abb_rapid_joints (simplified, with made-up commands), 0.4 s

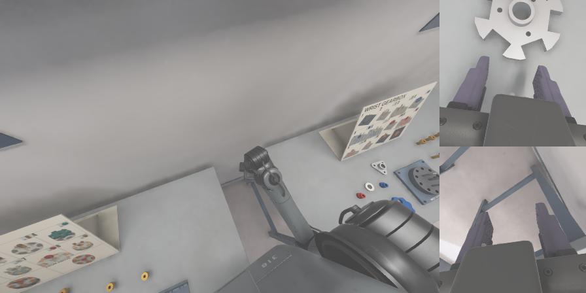R joints -19 1 -4 133 0 -114 -52, 301 -229 913, 0 0 -100, 83 -56 0, 56. L joints -8 39 63 64 -11 -61 43, 170 938 931, -1 62 -78, 100 2 0, 58. Torso joints 493. Base. Camera 212 -30 1604, 36 -21 -91, -50 -87 0
T_ROB_R: MoveAbsJ [-19.0,1.3,-3.6,132.8,0.0,-114.1,-52.3], v10, fine, tool0;
T_ROB_R: g_MoveTo 56.2;
T_ROB_L: MoveAbsJ [-8.4,39.1,63.3,64.0,-11.1,-61.2,42.6], v10, fine, tool0;
T_ROB_L: g_MoveTo 57.8;
Set_torso [492.9];
Set_base [0.0,0.0,0.0];

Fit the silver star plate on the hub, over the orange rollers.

T_ROB_R: MoveAbsJ [-19.0,1.3,-3.6,132.8,0.0,-114.1,-52.2], v10, fine, tool0;
T_ROB_L: MoveAbsJ [-7.2,41.8,61.1,58.3,-9.4,-57.0,42.3], v60, fine, tool0;
Set_base [-0.1,0.0,0.0];
